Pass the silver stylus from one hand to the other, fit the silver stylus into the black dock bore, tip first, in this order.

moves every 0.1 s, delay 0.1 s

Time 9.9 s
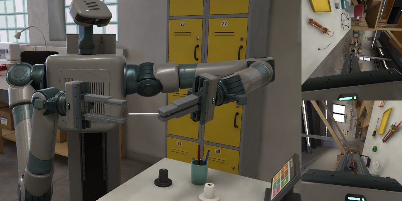C511 R485547441587500451500600500034e404626494 L506547436422516439500403474005e603531550

R518500490
R513499493
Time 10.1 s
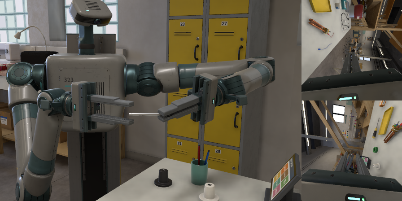C511 R489547438587500450499600500034e403625492 L506547436422516439500403474005e603531550

R509498496
R505499498
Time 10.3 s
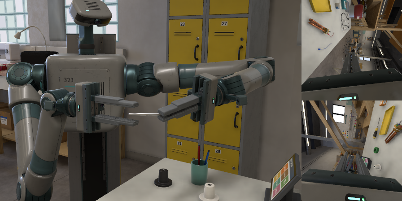C511 R492547437586500450500600500034e404624491 L506547436422516439500403474005e603531550

hold
hold
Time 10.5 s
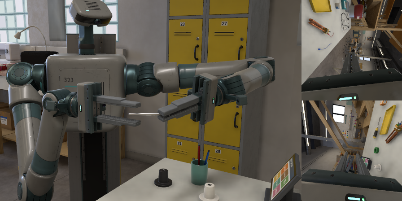C511 R493547436586500450500600500034e405623491 L506547436422516439500403474005e603531550

hold
R499499501500500500466
hold
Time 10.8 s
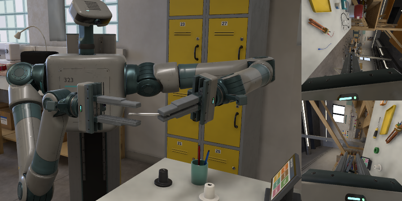C511 R493547436586500450500600500034e405623491 L506547436422516439500403474005e603531550

hold
hold
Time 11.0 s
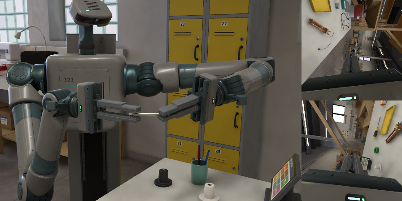C511 R493547436586500450500600500005e405623491 L506547436422516439500403474005e603531550

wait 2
L499498502500500500525
hold
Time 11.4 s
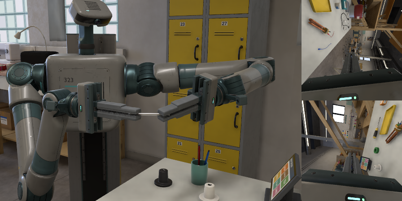C511 R493547436586500450500600500004e406623491 L506547436422516439500403474005e603531550

hold
hold
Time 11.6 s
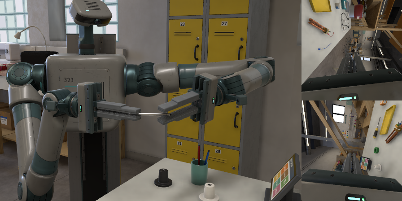C511 R493547436586501450499600500004e405623491 L506547436422516439500403474030e603531550

R495499502499500500500 L506498504
R487500503499499502500 L519496509
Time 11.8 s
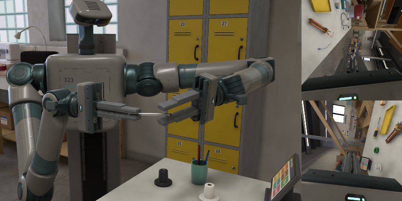C511 R493547436586500450499600500004e405623491 L506547436422516439500403474030e603531550

R486501506497497506500 L532493517
R494503511494494511500 L539491526e503559538
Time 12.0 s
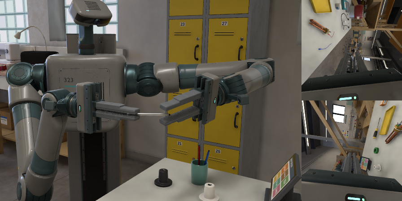C511 R491547437587501450499600500004e404624491 L508547437422516439500403474030e603533552

R504505514492492515500 L541490532e498568537
R510507516491490518500 L541490536
